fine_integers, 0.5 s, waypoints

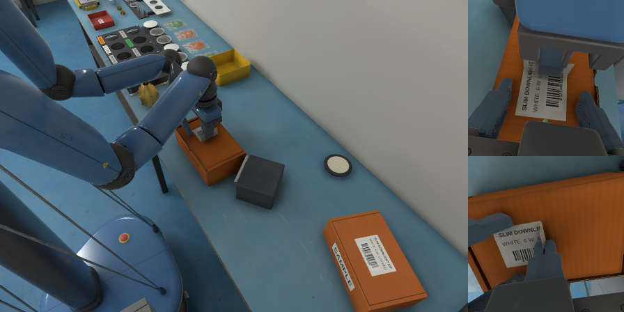R 474 -16 901, 1 0 -100, 7 -100 0, 0. L 473 29 894, 5 -79 -61, -100 -4 -4, 78. Base. Camera 218 -615 1578, 32 55 -77, 87 -50 0
47366,-1560,90091,31386,1099,86,26,47256,2854,89372,17068,-16724,8751,7845,0,0,0

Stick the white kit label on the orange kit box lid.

47378,-1573,90303,31501,1242,21,32,47225,2858,88574,17173,-16727,8582,7845,0,2,0
